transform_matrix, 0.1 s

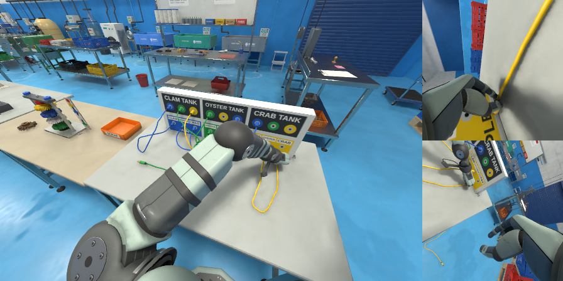R 470 -276 1076, 8 -19 -98, 90 43 -1, 11, tips 13 23 104, 13 56 105, 5 36 62, -9 34 55. L 687 41 818, 51 24 -82, -46 89 -3, 0, tips 12 -31 104, 14 -47 105, 6 -37 54, -8 -34 48. Base. Head 35 41. Camera 124 48 1369, 61 43 -66, 57 -82 0
right matrix: -0.421 0.904 0.080 0.470 0.883 0.428 -0.191 -0.276 -0.207 -0.010 -0.978 1.076; gripper: 0.011; thumb: 0.013 0.023 0.104; index: 0.013 0.056 0.105; middle: 0.005 0.036 0.062; ring: -0.009 0.034 0.055
left matrix: -0.721 -0.465 0.514 0.687 -0.396 0.885 0.245 0.041 -0.569 -0.027 -0.822 0.818; gripper: 0.000; thumb: 0.012 -0.031 0.104; index: 0.014 -0.047 0.105; middle: 0.006 -0.037 0.054; ring: -0.008 -0.034 0.048
base: 0.000 0.000 0.000
head: 0.611 0.723

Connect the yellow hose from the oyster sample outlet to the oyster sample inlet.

right matrix: -0.420 0.904 0.080 0.470 0.883 0.428 -0.191 -0.276 -0.207 -0.009 -0.978 1.077; thumb: 0.012 0.022 0.104; index: 0.012 0.056 0.105; middle: 0.005 0.036 0.063
left matrix: -0.718 -0.453 0.528 0.677 -0.387 0.891 0.238 0.036 -0.578 -0.033 -0.815 0.843; thumb: 0.014 -0.042 0.100; index: 0.016 -0.035 0.101; middle: 0.006 -0.037 0.053; ring: -0.008 -0.035 0.048
